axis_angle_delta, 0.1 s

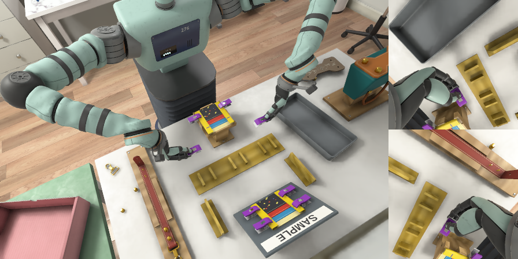R 497 -145 96, 24 87 -43, -19 -39 -90, 6, tips 12 33 103, 18 50 105, 4 52 104. L 510 149 99, 23 -88 -41, 20 -37 91, 6, tips 13 -34 103, 18 -52 105, 3 -53 104. Base. Camera 833 -218 735, -53 17 -83, 44 89 -10

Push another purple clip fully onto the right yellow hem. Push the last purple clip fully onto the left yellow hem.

right position: -2.8 0.8 -0.8; rotation: 0.94 -0.33 -0.08 12.1; gripper: 0.0; thumb: 0.3 1.7 -0.8; index: -0.1 -1.2 -0.5; middle: 0.0 -0.6 -0.2
left position: -3.3 -0.9 -0.8; rotation: -0.95 -0.27 0.17 11.7; gripper: 0.0; thumb: 0.2 -1.7 -0.8; index: -0.1 1.2 -0.4; middle: 0.0 0.6 -0.2
base: 0.0 0.0 0.0
